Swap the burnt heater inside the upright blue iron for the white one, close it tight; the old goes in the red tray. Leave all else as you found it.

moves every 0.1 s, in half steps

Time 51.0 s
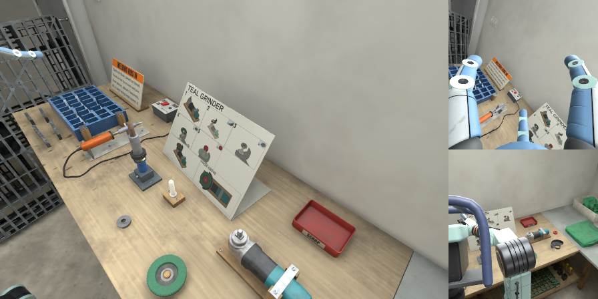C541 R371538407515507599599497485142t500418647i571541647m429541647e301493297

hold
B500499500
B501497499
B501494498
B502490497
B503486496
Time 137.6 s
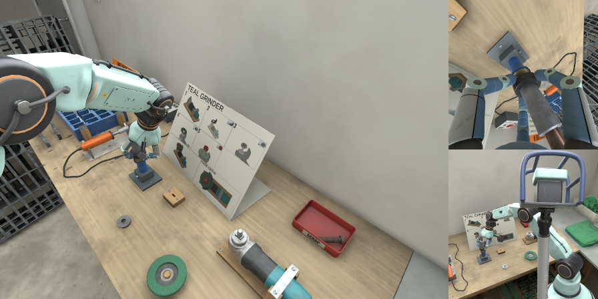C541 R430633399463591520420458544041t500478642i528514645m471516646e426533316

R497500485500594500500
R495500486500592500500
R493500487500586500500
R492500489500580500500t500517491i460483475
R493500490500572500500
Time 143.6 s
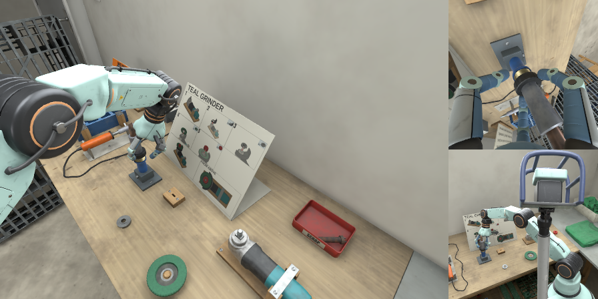C541 R431633401458591497410458493053t500467646i530517647m469517647e428550325

R499500506500460500500t500504498i491495497m509496497
R500502503500480500500t500513494i477487489m524488489
R500502500500492500500t500522488i465480478m536482478
R502500499500504500500t500522488i463480476m538481476
R503500498500514500500t500517491i462481475m539483476
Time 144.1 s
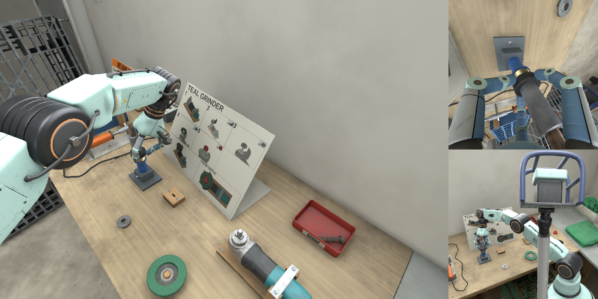C541 R431633401459590488413457476040t500479642i528512645m470512645e427557329

R505498497500532500500
R504498492500554500500i462484477
R503498488500572500500
R502498486500586500500i462486477
R500498486499592498500
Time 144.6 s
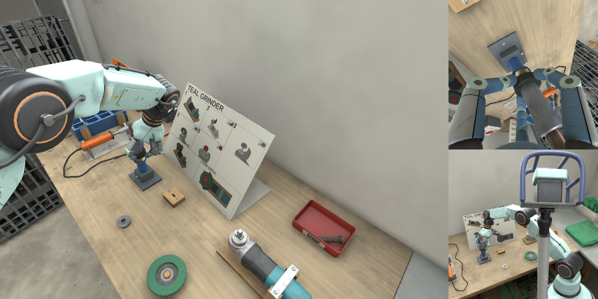C541 R431633400458590510412457522039t500480641i528511645m471512645e428540320

R497498485499596498500t500515492i461486477
R495498486500596500500m539483476
R493498487500596500500i461487477
R492498489500590500500
R490498490500584500500
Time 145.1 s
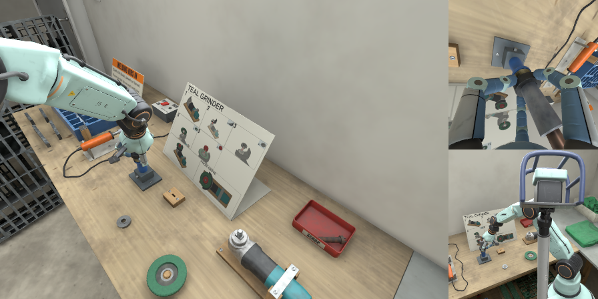C541 R429633398481591537458458580039t500480641i528512645m471512645e421522309

R491498491500578500500
R493498493498570501500i460487476
R494498495501562502500t500514493
R492498496501558502500m540484476
R492498496501558502500i460487476
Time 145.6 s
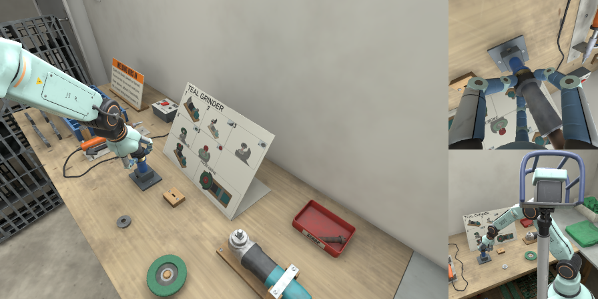C541 R427633398506591542511458590038t500481641i528512645m471512645e414518307

R492498499500560500500
R492498499500560500500t500513493
R490498500501566502500i459488476
R490498503501580502500m540484475
R489498505501590502500
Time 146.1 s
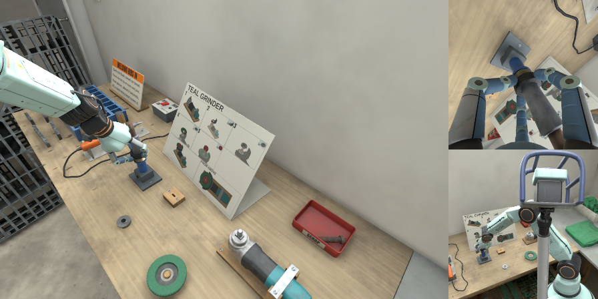C541 R426633399528591531560458568038t500481641i528512645m471512645e407521312

R490498507503594500500
R491500509502596499500
R494498509500596500500t500513494
R497498510501594502500t500512494i459488475m541484475
R498500511503594500500
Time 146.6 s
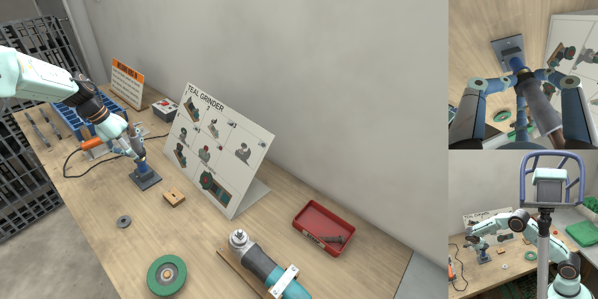C541 R425633401542591498591458499038t500481642i528512645m471512645e401536325

R500500510502590499500
R501500509502580499500
R502500506502566499500t500507497i474492489m525490489
R501500504500546500500t500501500i497499500m503499500
R498500501500526500500t500498500i501501500m499501500
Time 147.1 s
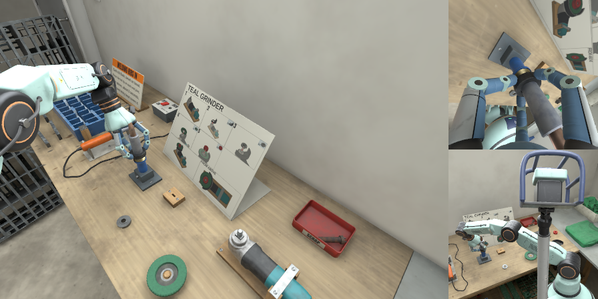C541 R426633403533591473571458444040t500480642i529512646m470512645e402556335

Rt500496500i503502500m497502500
R499500498t500488502i505505500m493505500
Rt500485503i505507500m493507500
Rt500486504i505508501m497505501
Ri501504501m500503501
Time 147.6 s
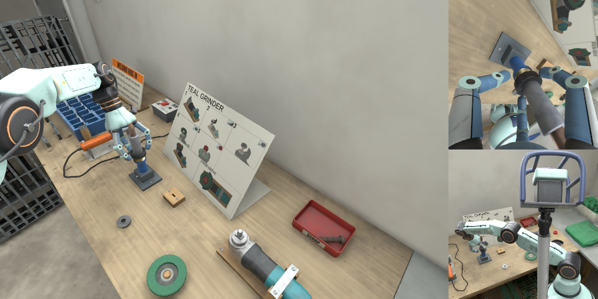C541 R425633402532591472569458441062t500465645i536519646m464518646e402558335

R500500500502494499500t500495502m501502501
R499500498502484499500
R497498495500466500500
R495498493500444500500
R495498489500426500500i499500500
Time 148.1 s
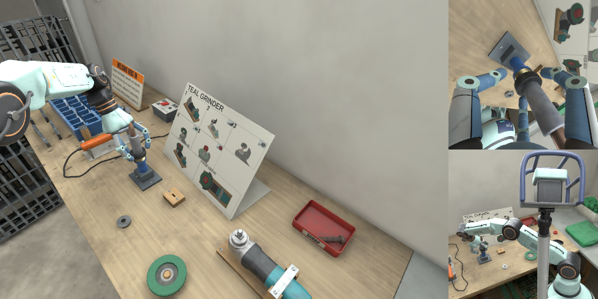C541 R425633402538591481581458460065t500460647i536521647m465520647e401548331

R497500485500416500500
R500500486500410500500
R501500484500408500500
R502500486500410500500
R505500487500410500500
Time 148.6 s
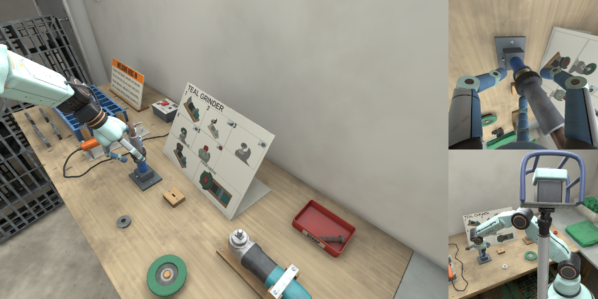C541 R425633399540590515584457533065t500460647i535521647m465520647e403527318

R508500487500410500500
R512500489500408500500
R511498492501416502500
R509500496500430503500
R508500497498440501500
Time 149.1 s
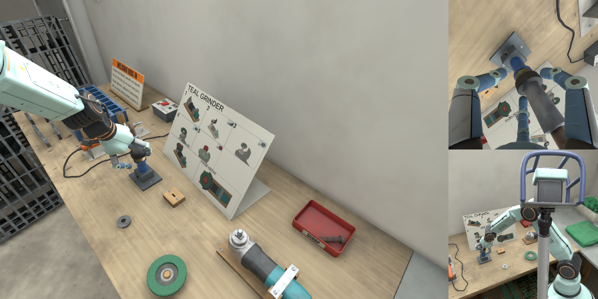C541 R427633397517591539538458582065t500460647i535521647m465520647e411518308

R509500499499442498500
R509500499502444499500
R509500499500444500500
R510500500500444500500
R510500503500434500500
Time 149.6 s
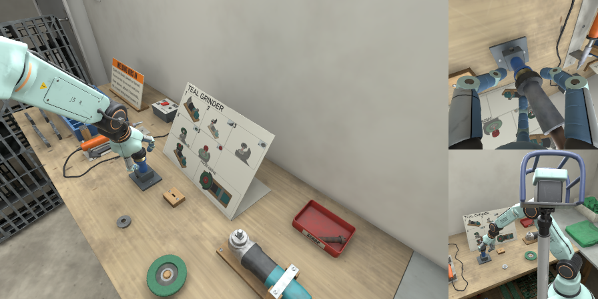C541 R429633397496591542492458590065t500460647i535521647m465520647e417519307

R509500506500424500500
R510500507500418500500
R510500507500412500500
R510500510500408500500
R508500511502408499500
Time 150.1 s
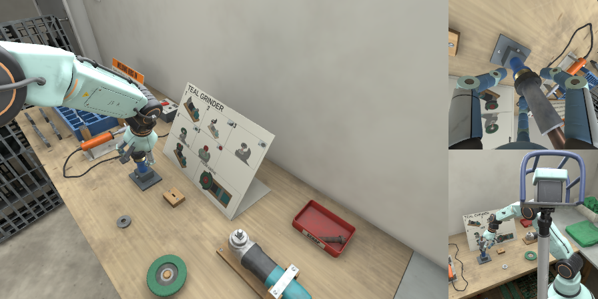C541 R430633398468591527431458559065t500460647i535521647m465520647e425528313

R507502513502408499500
R504502512500408500500t500503500i498498500m502499500
R502502513500412500500t500512500i489494500m510494500
R499500513500424500500i489494500m510494500
R499500508500444500500t500502499i498499499m502499499
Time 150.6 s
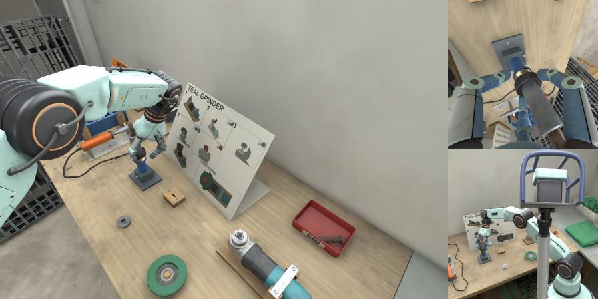C541 R431633401458591496410458490051t500469647i530518647m469517647e428550326

R498500504500464500500t500506497i488493495m513494495
R500500503500482500500t500516492i475485487m527487487
Rt500528486i463478477m538480477
R503500498500506500500t500523488i462479475m539481476
R505498497500518500500t500519490
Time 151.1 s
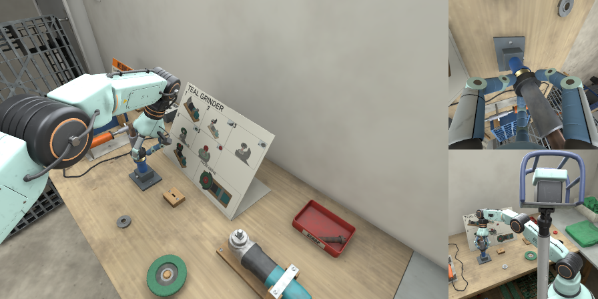C541 R431633401459591489413458476041t500479642i528515646m471513645e427557329

R505498494500536500500
R506498491500556500500
R503498488500574500500
R502498486500588500500
R500498486500594500500
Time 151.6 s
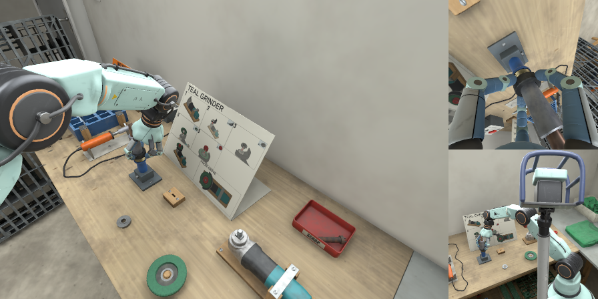C541 R430633400460591512413458525041t500479642i528515646m471513645e428539319

R498498484500596500500
R495498486501596502500
R492498486501596502500
R492498489498590501500t500518491i461481476m539483477
R492498489498582501500
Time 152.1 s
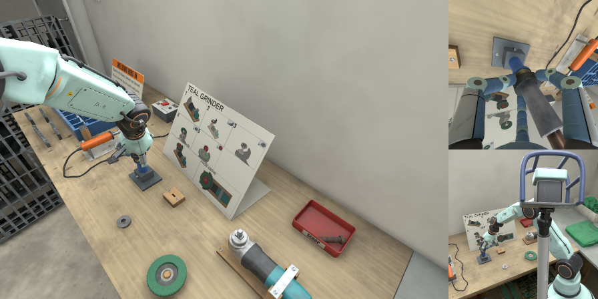C541 R429633398482591538460458582041t500479642i528515646m471513645e421522309

R493498490500576500500
R493498493500568500500
R491498494501560502500
R491498494501558502500t500517491i460481474
R492498496501558502500
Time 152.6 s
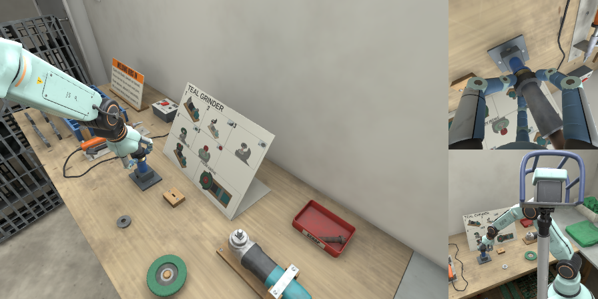C541 R427633398506591541513458590041t500479642i529515646m471514645e414518307

R490498497501558502500
R490498497500560500500
R490498500500570500500
R488498504503584500500
R489498505503592500500i460482474m539483476
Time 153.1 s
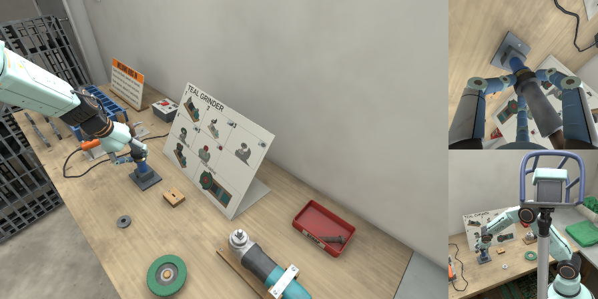C541 R426633399529591530562458566041t500479642i529515646m471514645e407521312

R490498507502594499500
R491498509500596500500
R493500510501596502500
R495500511503594500500i459483474
R498498511502592499500
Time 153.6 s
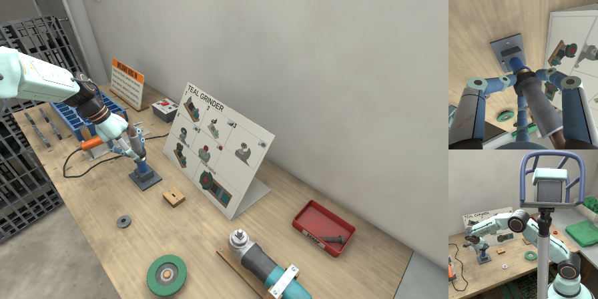C541 R425633401542591497591458494041t500479642i529515646m472514645e401536325

R499500513500586500500
R501500509500578500500t500516492i460482475m537482478
R500498507502562499500t500508497i479491492m520492492
R501500504502540499500t500499500i500499500m500501500
R498500501502522499500t500498500i502501500m498502500
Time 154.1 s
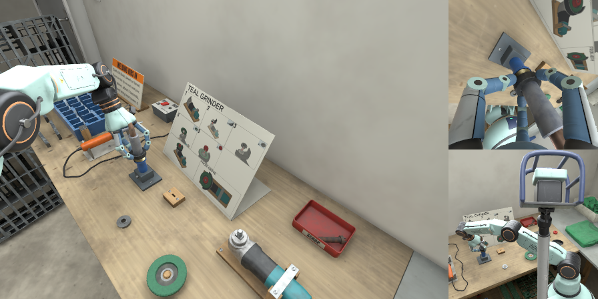C541 R426633403533591474571458443043t500478643i530515646m471514645e402556334

Rt500496500i503502500m497502500
Rt500488502i505505500m493504500
Rt500486503i505505500m494505501
Rt500488503i504505500m497503501
Rt500493502i500501500m500502501
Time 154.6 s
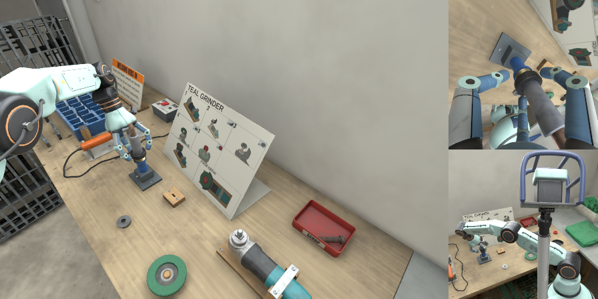C541 R425633402532591473568458440063t500464645i536520646m464519646e402557335

R500500500500492500500t500496501
R499500498500480500500
R497498495500460500500
R495498493500440500500
R496498488500424500500
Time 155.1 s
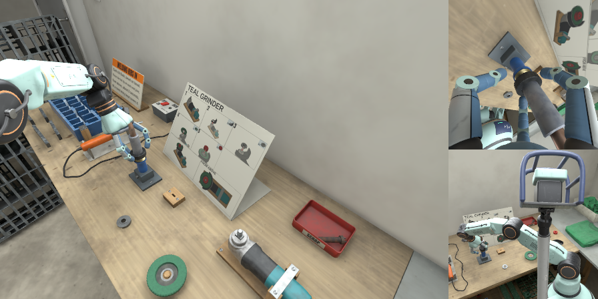C541 R425633402538591483582458462065t500460646i535520646m465520647e401547331

R497500485500414500500
R500498486500408500500
R500498486500410500500
R504500485500408500500
R507502485500408500500
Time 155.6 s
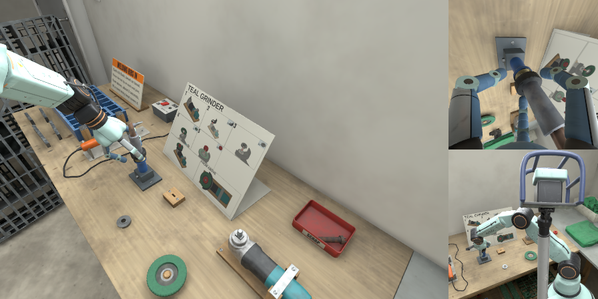C541 R425633399539591517583458536065t500460646i535520646m465520647e403526318

R509500489500408500500
R510500490500410500500
R510500493500422500500
R509500496500434500500
R509500499498442501500
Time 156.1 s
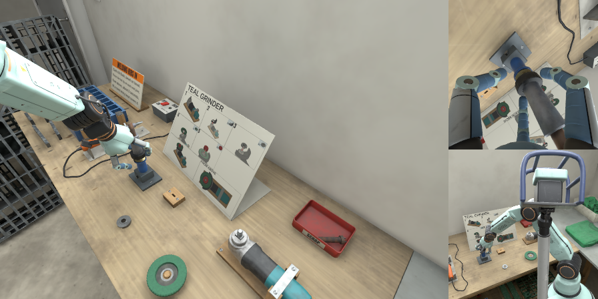C541 R427633397517591539536458583065t500460646i535520646m465520647e411518308

R509500499498442501500
R509500499500444500500
R509500499500444500500
R510500500500442500500
R510500503500434500500
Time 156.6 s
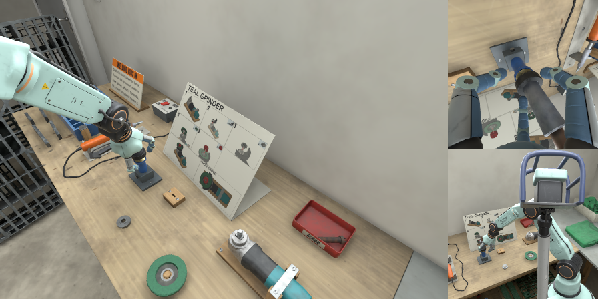C541 R429633397495591541489458590065t500460646i535520646m465520647e417519307

R509500506500424500500
R510500507501416502500
R511500509501410502500
R510500510502406499500
R508500511502406499500
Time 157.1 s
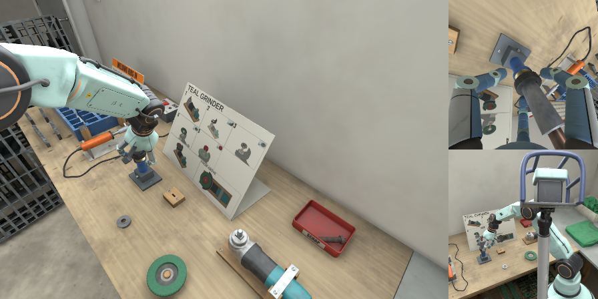C541 R430633399467591526429458556065t500460646i535520646m465520647e426529313

R507502513500408500500
R505502514500408500500t500504500i496498500m504498500
R499502513500416500500t500511500i490494500m510494500
R498500511500428500500t500511500i490494500m510494500
R497500507500446500500t500502500i497498500m504498499
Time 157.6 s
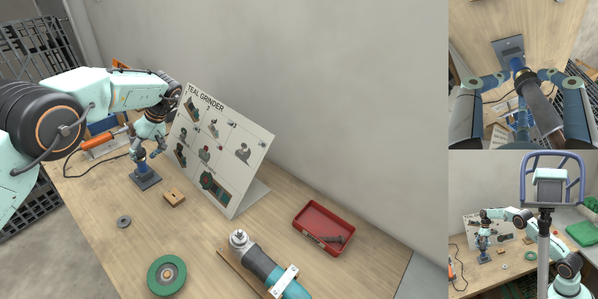C541 R431633401458591495410458488051t500469646i530517647m469516647e428552326

R498500504500468500500t500507497i486492495m516493494
R498500501500486500500t500518491i471484485m530485484
Rt500528485i461478474m540479474
R504500499500508500500t500521489i462480476
R506500498500520500500t500517491i463482476m540483476
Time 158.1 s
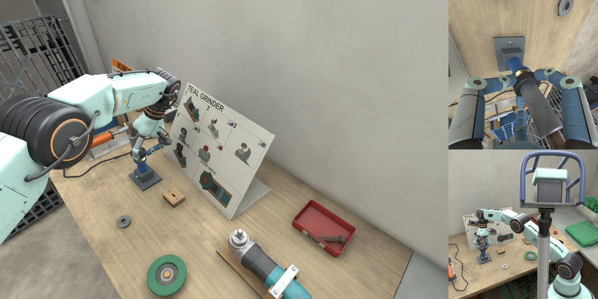C541 R431633401459590489413457477039t500480641i528512645m471510645e427557329

R505498494500542500500m539485477
R503498490502562499500t500515492i462483476
R503498488500578500500m539486477
R501498484500590500500
R500498486500594500500
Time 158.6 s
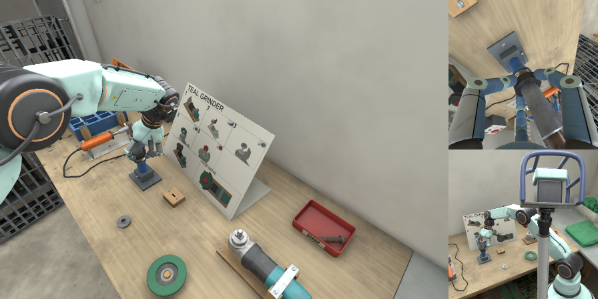C541 R431633400459590513414457527038t500480641i529512645m471510645e428538319

R497498485500596500500i461484477
R493498487500596500500m539486477
R492498489498594501500
R492498489498588501500i461485477
R491498491500580500500i461485476
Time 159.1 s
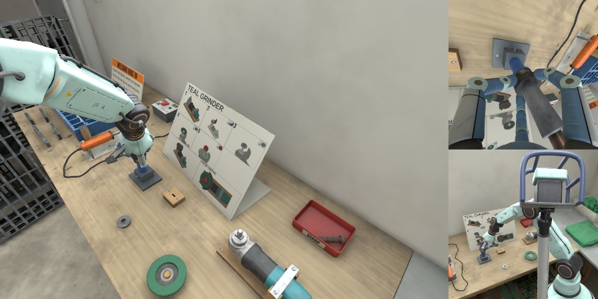C541 R429634398483591539464458583038t500481641i529512645m471511645e421522309

R491498491500572500500t500514493m540486477
R491498494500564500500i460486476
R492498496500558500500m540486476
R490498497500556500500
R490498497500556500500
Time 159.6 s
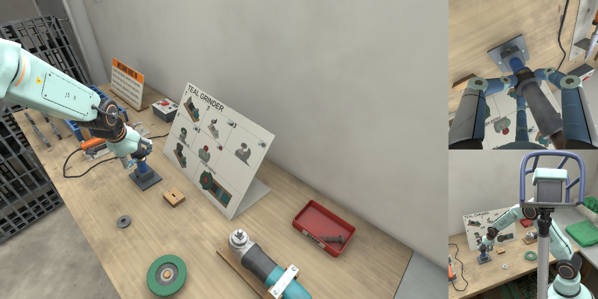C541 R427634398507591541515458589038t500481641i529512645m471511645e414518307

R492500499500558500500
R490500500500560500500
R490498503500572500500i459486476
R489498505501586502500
R489498508500594500500i459487475
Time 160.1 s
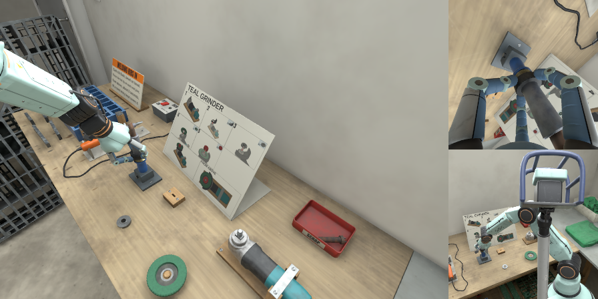C541 R426634399530591529565458564038t500481641i529512645m472511645e407522313

R490500510500594500500t500513493
R493500510502594499500
R495500511502594499500t500513494m541486475
R497500512500594500500i458487475
R499500513500592500500
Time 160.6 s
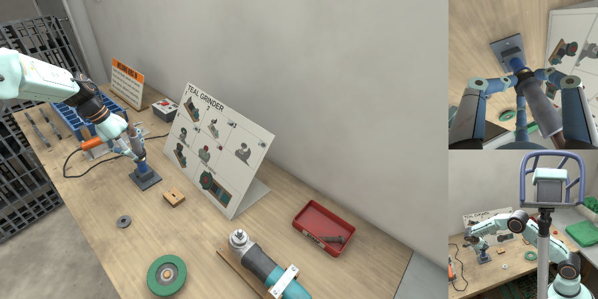C541 R425634401542591496590458492038t500481641i529512645m472511645e401538326

R503500510500586500500t500512494
R504500509502574499500t500510495i464488480m536487480
R502500506502554499500t500504498i484494494m516494494
R502500503500534500500t500499500i500500501m499500500
R500500500500518500500t500497500i502501500m498501500
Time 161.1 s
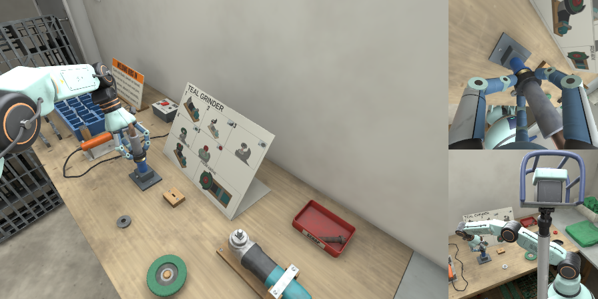C541 R426633403532591473570458442040t500480642i530512645m471512645e402557335

Rt500496500i503503500m496502500
R500500500t500486503i506507500m493506501
Rt500485504i506508501m495507501
Rt500487504i504507501m497506501
Rt500493502i499502501
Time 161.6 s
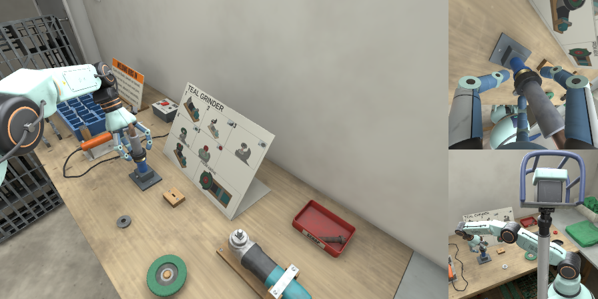C541 R425634403532591472568458440063t500464646i537520646m465518646e402558335

R499500498500492500500t500496501i498500500
R498500497500480500500m500501500
R497498495500462500500
R495500493500442500500t500499500
R495500489500426500500
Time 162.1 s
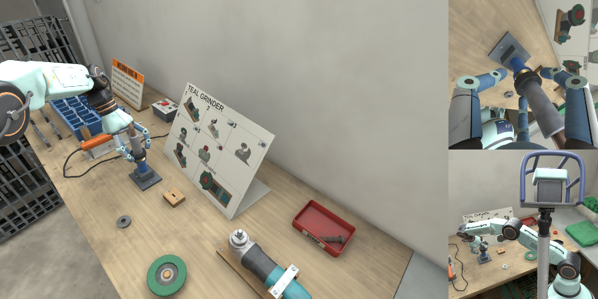C541 R425634402538591482582458461065t500460646i536520647m465520646e401548331

R498498487500414500500
R500498486500410500500
R501498484500408500500
R504500485500406500500
R505500487501408502500
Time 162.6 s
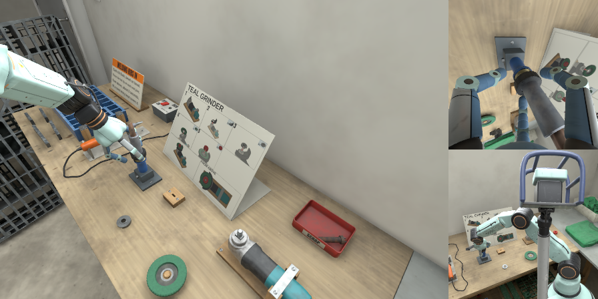C541 R425633399539590516583457535065t500460646i536520647m465520646e403527318

R508500487501410502500
R510500490500410500500
R510500493500420500500
R509500496500432500500
R509500496500440500500
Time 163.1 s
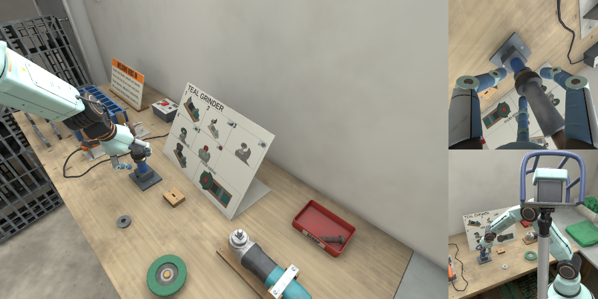C541 R426633397517591539536458583065t500460646i536520647m465520646e411518308

R509500499500442500500
R509500499500444500500
R510500500500444500500
R510502500499442498500
R510502503500432500500
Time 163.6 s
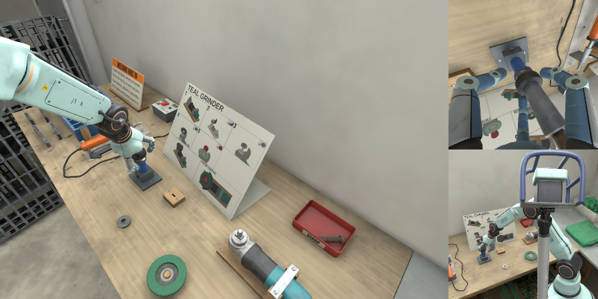C541 R429634397496591542490458590065t500460646i536520647m465520646e417519307

R509500506500424500500
R510498507500416500500
R510500507500410500500
R510500510500408500500
R508500511500408500500
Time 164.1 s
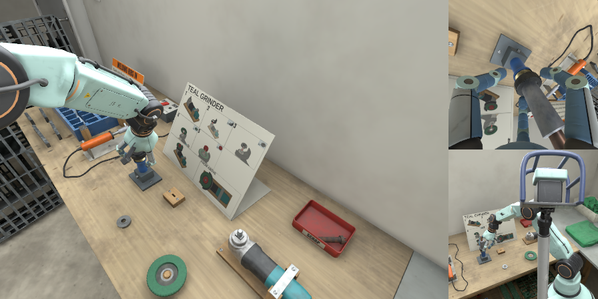C541 R430633398468591527430458558065t500460646i536520647m465520646e425529313

R507500513500406500500
R505502514500408500500t500503500i497499500m503499500
R501502512500416500500t500512500i490494500m510495500
R498502511500426500500i490494500m510494500
R499500508500444500500t500512500i490494500m507496500
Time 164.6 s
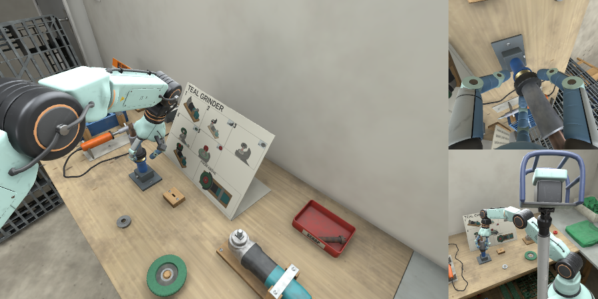C541 R431633401458591495410458490051t500469647i530517647m469517647e428551326

R499500506500464500500t500500499i497498499m504499499
R500500503500484500500t500508496i484491493m516493494
Rt500518491i471483484m530484485
R502500499500506500500t500528485i460477473m541478474
R503500498500518500500t500522487
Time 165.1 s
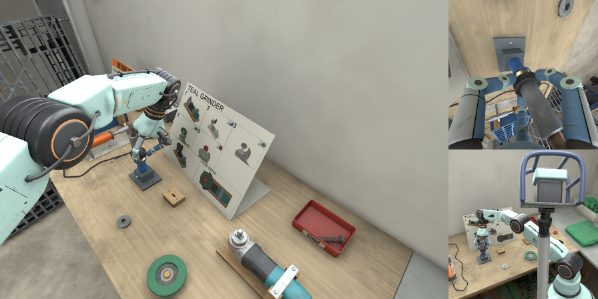C541 R431634401459591489413458476041t500478643i528514646m470514646e427557329

R504500495500538500500t500521488i460480474m540480474
R504498492500556500500t500520489
R503498488500574500500
R502498486500584500500i460481474
R500498486500590500500
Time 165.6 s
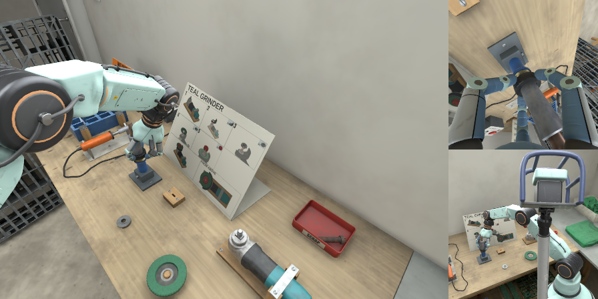C541 R431634400459591511413458524041t500479642i528514646m471514646e428539320

R498498487500590500500
R495498486500592500500
R493498487500592500500
R492498489500590500500
R490498490500590500500
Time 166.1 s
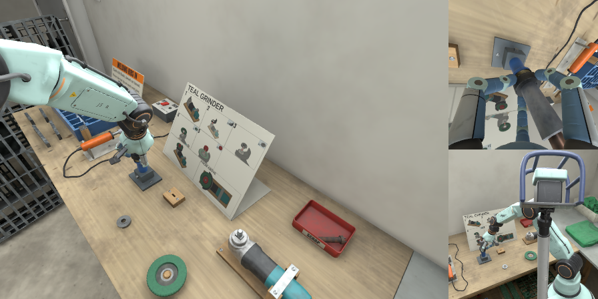C541 R429634398481591537458458580041t500479642i528514646m471514646e421523309

R491500491500580500500i459482474m540481474
R493498493501566502500
R494498495501558502500
R492498496500556500500
R492498496500556500500
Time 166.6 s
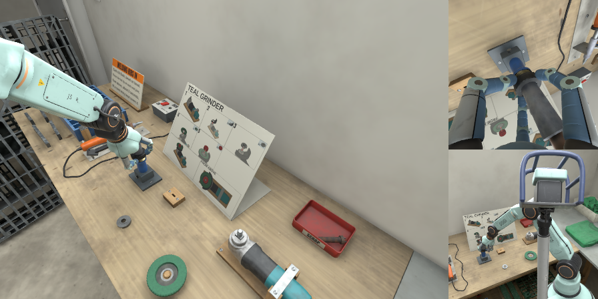C541 R427634398505591541511458590041t500480642i528514646m471514646e414519308

R490498497501558502500
R492498499501556502500
R493498497500552500500
R494498499502542499500
R496498498502524499500t500519490i458483473m541481474
